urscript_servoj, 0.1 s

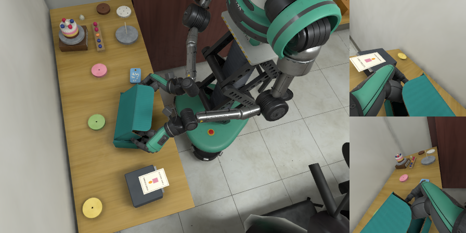R joints 35 -10 -67 69 -35 -105 173, 504 51 906, 86 3 -51, -4 -99 -12, 0, tips 17 38 124, 16 57 126, 7 45 62, -10 43 56, -22 42 51. L joints 4 19 -7 100 3 -38 93, 583 234 902, 65 -56 -51, -61 -79 9, 0, tips 17 -39 124, 17 -51 125, 7 -45 62, -10 -43 56, -22 -41 51. Torso joints 331. Base. Camera 602 552 1792, -20 -36 -91, -93 36 6
servoj([0.6130, -0.1816, -1.1636, 1.2056, -0.6102, -1.8362, 3.0142]) # right
rq_move(255) # right
set_thumb([0.017, 0.038, 0.124]) # right
set_index([0.016, 0.057, 0.126]) # right
set_middle([0.007, 0.045, 0.062]) # right
set_ring([-0.010, 0.043, 0.056]) # right
set_little([-0.022, 0.042, 0.051]) # right
servoj([0.0740, 0.3283, -0.1214, 1.7400, 0.0451, -0.6555, 1.6285]) # left
rq_move(255) # left
set_thumb([0.017, -0.039, 0.124]) # left
set_index([0.017, -0.051, 0.125]) # left
set_middle([0.007, -0.045, 0.062]) # left
set_ring([-0.010, -0.043, 0.056]) # left
set_little([-0.022, -0.041, 0.051]) # left
set_torso([0.331])
set_base([0.000, 0.000, 0.0000])

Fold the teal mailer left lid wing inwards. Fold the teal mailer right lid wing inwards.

servoj([0.6131, -0.1715, -1.1659, 1.2188, -0.6051, -1.8313, 3.0099]) # right
set_thumb([0.018, 0.037, 0.123]) # right
set_index([0.015, 0.059, 0.126]) # right
set_ring([-0.010, 0.043, 0.055]) # right
servoj([0.0754, 0.3073, -0.1198, 1.7325, 0.0142, -0.6701, 1.6379]) # left
rq_move(254) # left
set_thumb([0.019, -0.062, 0.114]) # left
set_index([0.021, -0.027, 0.113]) # left
set_little([-0.021, -0.041, 0.051]) # left
set_base([0.000, 0.000, -0.0001])
